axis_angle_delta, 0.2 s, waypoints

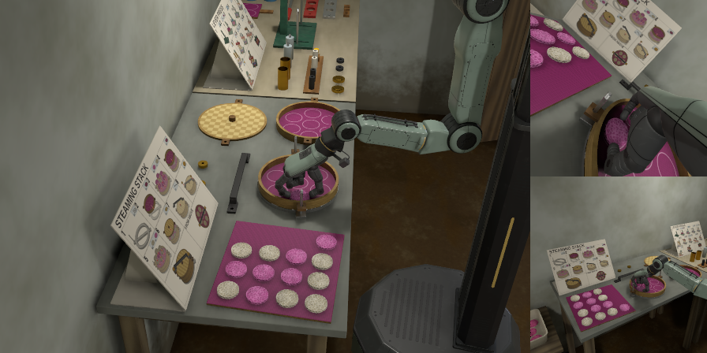R 482 174 25, 0 0 -100, 96 29 0, 34, tips 20 20 134, 21 92 135, 8 54 76, -14 51 67. Base. Camera 175 1644 1214, 22 -77 -60, -96 -27 0

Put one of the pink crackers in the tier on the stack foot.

position: 0.0 0.0 0.0; gripper: 3.7; thumb: -0.1 -0.2 0.4; index: -0.1 0.1 0.3; middle: 0.0 0.0 0.2; ring: 0.0 -0.1 0.2
base: 0.0 0.0 -0.1
